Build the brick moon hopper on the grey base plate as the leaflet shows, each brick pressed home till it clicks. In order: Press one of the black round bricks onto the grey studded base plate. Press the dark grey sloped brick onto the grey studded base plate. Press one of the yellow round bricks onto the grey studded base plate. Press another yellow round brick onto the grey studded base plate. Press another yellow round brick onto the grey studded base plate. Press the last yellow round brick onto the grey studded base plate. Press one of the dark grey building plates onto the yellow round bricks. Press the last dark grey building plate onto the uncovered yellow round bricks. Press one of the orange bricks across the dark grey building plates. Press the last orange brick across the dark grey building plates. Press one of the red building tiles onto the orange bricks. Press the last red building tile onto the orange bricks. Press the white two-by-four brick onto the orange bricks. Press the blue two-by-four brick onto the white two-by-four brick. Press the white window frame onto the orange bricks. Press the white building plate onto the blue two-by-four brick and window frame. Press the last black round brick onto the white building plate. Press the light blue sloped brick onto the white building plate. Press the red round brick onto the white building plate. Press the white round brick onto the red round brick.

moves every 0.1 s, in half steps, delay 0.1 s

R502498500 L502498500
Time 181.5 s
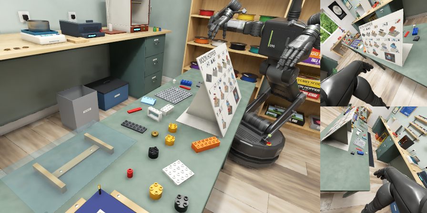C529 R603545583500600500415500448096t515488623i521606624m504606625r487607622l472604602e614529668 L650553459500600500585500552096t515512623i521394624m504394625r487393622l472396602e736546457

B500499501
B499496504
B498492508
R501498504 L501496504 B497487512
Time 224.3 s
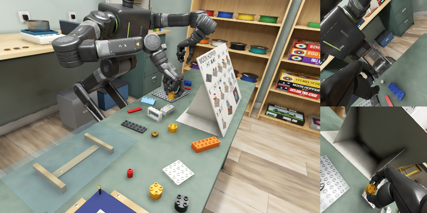C529 R520585434500600499593499464024t516526624i524564625m505564625r490543556l478542551e421547422 L541568509500600499575499433018t514470624i525437625m506437625r490460566l478460559e560517566

R506510595t500523493 L519524549e514508542
R503524560500504500500 L509528524
R500542529 L502522511
R500544510 L499510504
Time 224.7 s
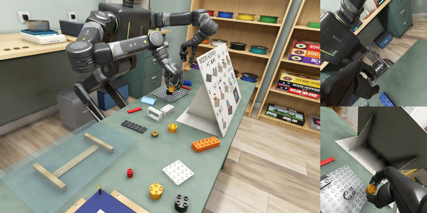C529 R522587453501600499591499459024t515526624i524564625m505565625r490543556l478542551e431551424 L546572520500600500575500433016t515469624i524438625m506437625r490460566l478460559e563517576

R499534504502500500500
R498516502 L500500502
R498506502
hold
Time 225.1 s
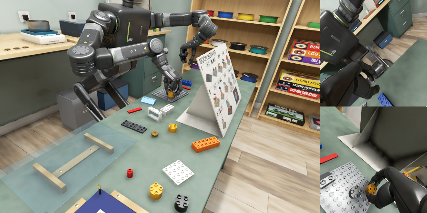C529 R522595454500600500591500459024t515526624i524564625m505565625r490543556l478542551e431555425 L546573521500600500575500433016t515469624i524438625m506437625r490460566l478460559e564518576

hold
hold
hold
R500498500
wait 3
R500498502
hold
hold
R497500505498498500500
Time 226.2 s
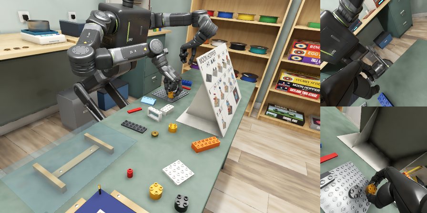C529 R522595454500600500591500459024t515526624i524564625m505565625r490543556l478542551e430555425 L546574521500600500575500433016t515469624i524438625m506437625r490460566l478460559e564518576

R496500509498496500500
R496500507
R497500504
R498504502
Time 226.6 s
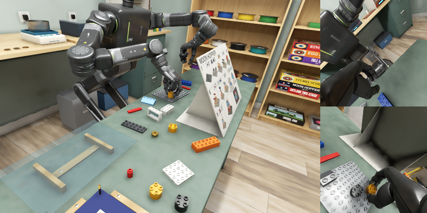C529 R521596455500600500592500461024t515526624i524564625m505565625r490543556l478542551e430555425 L546574521500600500575500433016t515469624i524438625m506437625r490460566l478460559e564518576

R500506502
R500504502
hold
R499500504
hold
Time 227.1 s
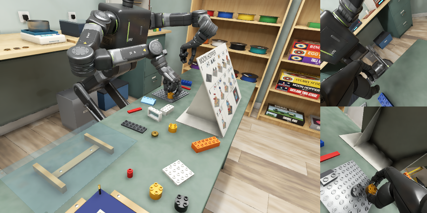C529 R521597455500600500592499461024t515526624i524564625m505565625r490543556l478542551e430555425 L546574521500600500575500433016t515469624i524438625m506437625r490460566l478460559e564518576

hold
R500506502
R500510502
R500514502t501524493m501489496
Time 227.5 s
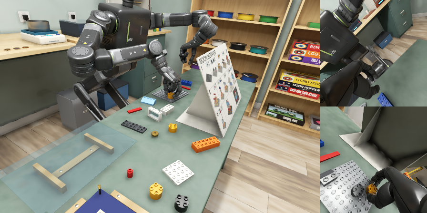C529 R521597455501600500592499461024t515526624i524564625m505565625r490543556l478542551e430555425 L546574521500600500575500433016t515469624i524438625m506437625r490460566l478460559e564518576

R500518502
R500520502
R499522504
R497522504t503524493
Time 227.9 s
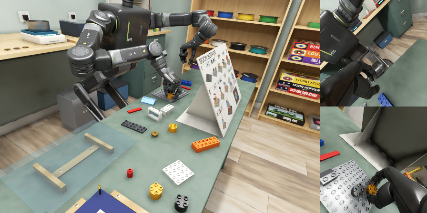C529 R521598455501600499592499461024t515525624i524563625m506564625r490543556l478542551e430556425 L545573521500600500575500433016t515469624i524438625m506437625r490460566l478460559e564518576

hold
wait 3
R497510504t501513497i499494498m500495498
R497502504t499500500i500499500m500499500
R499500504t500499500i500501500m500501500
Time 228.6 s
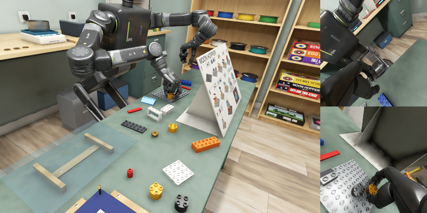C529 R521598455501600499592499461024t514525624i524563625m506564625r490543556l478542551e430556425 L545574521500600500575500433016t515469624i524438625m506437625r490460566l478460559e564518576

Rt500498500i500501500m500501500
R497498504t500499500i500502500m500502500
R497494504t501498500i500503500m500502500
R498486502t501492500i500511500m500510500r500500503l500499503
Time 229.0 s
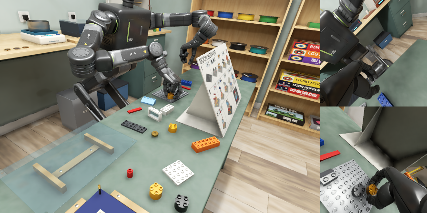C529 R521598455500600500592500461028t514522624i524565625m506567625r490543556l478542551e430556425 L546574521500600500575500433016t515469624i524438625m506437625r490460566l478460559e564518576

R494472499500500500500i500511500m500511500r500499504
R474442489t500496500m500508500r500498507l501498506
R446414475l501499503
R412406458t500501500r499500503l501498503
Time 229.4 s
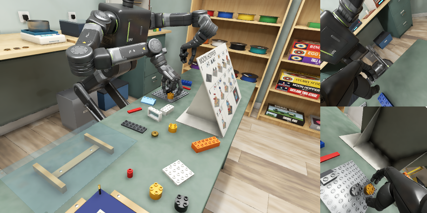C529 R519593454500600500592500461046t515516624i524576625m506577625r490541560l478540554e428554424 L546574521500600500575500433016t515469624i524438625m506437625r490460566l478460559e564518576

R384418447r500500502l501499503 L498498502
R367446439r500500502
R363476438r500500502l500500502
R362492436r500500502
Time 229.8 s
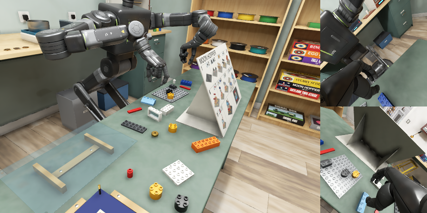C529 R499577444501600500592499461046t515516624i524577625m506578625r490541564l479539558e403539424 L545573520500600500575500433016t515469624i524438625m506437625r490460566l478460559e564518576

R365496439e344398598
R377498443
R394498450
R427498465
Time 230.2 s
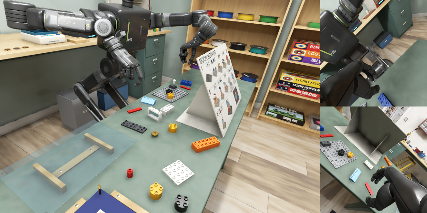C529 R472576431501600500592499461046t515516624i524577625m506578625r490541566l479539559e371519442 L545573520500600500575500433016t515469624i524438625m506437625r490460566l478460559e564518576

R461498482
R485498495
R496498499
hold
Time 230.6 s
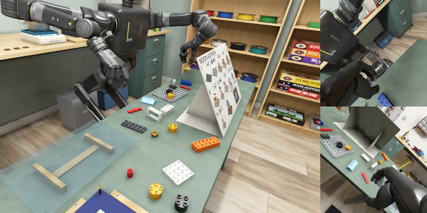C529 R462576426500600500592500461046t515516624i524577625m506578625r490541566l479539559e364513451 L546574520500600500575500433016t515469624i524438625m506437625r490460566l478460559e564518576

hold
hold
B500498501
B499494504
B497487508
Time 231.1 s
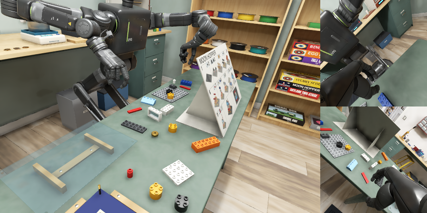C529 R462576426500600500592500461046t515516624i524577625m506578625r490541566l479539559e364513451 L545574520500600500575500434016t515469624i524438625m506437625r490460566l478460559e563518576

B496480512
B495473516
B494466520
B493460524
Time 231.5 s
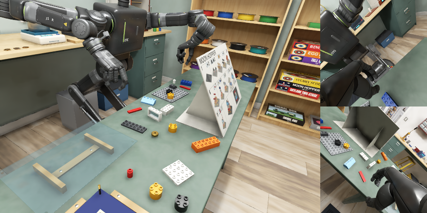C529 R460576420500600500594500465046t515516624i524577625m506578625r490541566l479539559e362513442 L540574518500600500577500437016t515469624i524438625m506437625r490460566l478460559e557518574

B493455526
B492450529
B491446532
B491443534
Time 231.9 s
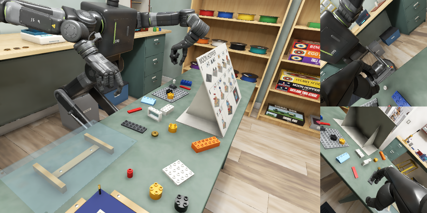C529 R458576406500600500596500472046t515516624i524577625m506578625r490541566l479539559e358513421 L530574510500600500582500443016t515469624i524438625m506437625r490460566l478460559e543518568

B491439536
B490436538
B490435539
B490433541
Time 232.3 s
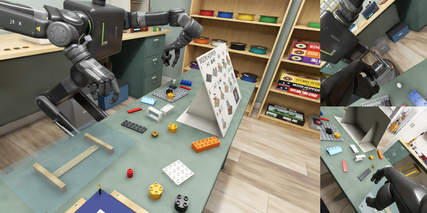C529 R459576389499600499599501483046t515516624i524577625m506578625r490541566l479539559e356513394 L519574501499600500588501452016t515469624i524438625m506437625r490460566l478460559e525518559

B490433539
B488434535
B489435537
B491438537
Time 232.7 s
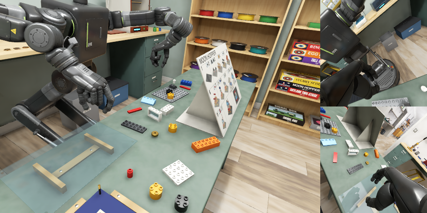C529 R457575369501600499600499494046t515516624i524577625m506578625r490541566l479539559e356512363 L504573487500600500593500463016t515469624i524438625m506437625r490460566l478460559e505517544

B492442535
B492447533
B492452530
B493455528
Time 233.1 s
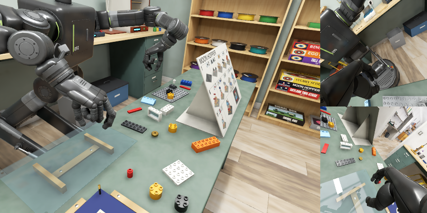C529 R462576352500600500600500504046t515516624i524577625m506578625r490541566l479539559e361513335 L497573473500600500596500472016t515469624i524438625m506437625r490460566l478460559e490518530

B493459525
B493466520
B495474516
B497481511
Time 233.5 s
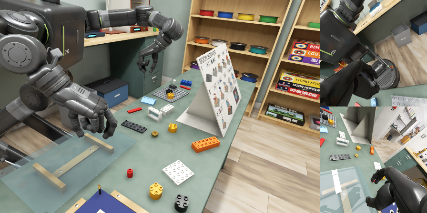C529 R464575342500600500599500512046t515516624i524577625m506578625r490541566l479539559e365512317 L490573466500600500598500479016t515469624i524438625m506437625r490460566l478460559e479517523

B498487507
B499493504
hold
hold
